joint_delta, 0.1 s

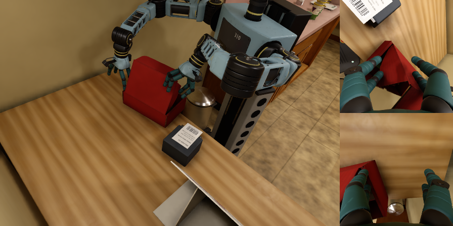R joints 86 40 -96 87 -97 80 -64, 539 -196 872, 8 -3 -100, 37 -93 6, 112, tips 19 -66 131, 19 66 131, -19 67 131, -19 -67 131. L joints 105 24 -102 137 -112 89 106, 358 40 956, 50 2 -87, 86 -14 49, 61, tips 19 38 131, 19 -38 131, -19 -37 130, -19 44 130. Torso joints 668. Base. Camera 714 689 1541, -34 -63 -70, -92 37 11

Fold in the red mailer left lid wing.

R498491492493488501504499t499501500i500500500m500500500r500509503 L499484494493498508505499t500500500i500500500m500501500r500490501 B500500500
